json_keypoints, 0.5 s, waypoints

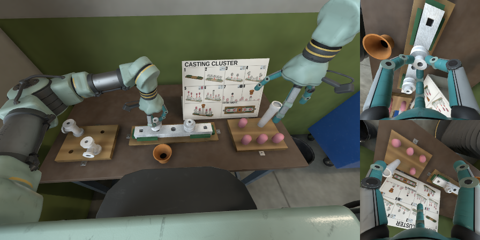R 400 -340 292, 0 0 -100, 0 100 0, 142, tips 0 -82 147, 71 41 147, -71 41 147. L 468 88 127, 0 0 -100, 67 75 0, 26, tips 0 21 145, 18 -11 146, -18 -11 146. Base. Head -3 53. Camera 100 -5 610, 60 -3 -80, -5 -100 0
{"right": {"points": [400.1, -340.2, 412.4, 400.0, -420.8, 292.1, 400.0, -258.7, 292.7], "thumb": [0.0, -81.8, 146.7], "index": [70.7, 40.8, 146.7], "middle": [-70.7, 40.8, 146.7]}, "left": {"points": [467.9, 87.8, 246.7, 482.9, 105.0, 126.7, 452.4, 70.7, 126.7], "thumb": [0.0, 20.6, 145.5], "index": [18.1, -11.1, 145.8], "middle": [-18.0, -10.6, 146.1]}, "base": [0.0, 0.0, 0.000], "head": [-0.046, 0.922]}

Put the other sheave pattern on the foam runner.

{"right": {"points": [400.1, -340.2, 412.3, 400.2, -420.9, 292.1, 400.1, -258.8, 292.6]}, "left": {"points": [468.5, 88.6, 231.5, 478.9, 100.7, 111.5, 458.0, 77.3, 111.5], "thumb": [0.0, 17.4, 144.1], "index": [14.3, -7.6, 144.1], "middle": [-13.8, -7.7, 144.1]}, "base": [-0.1, 0.0, 0.001], "head": [-0.045, 0.923]}
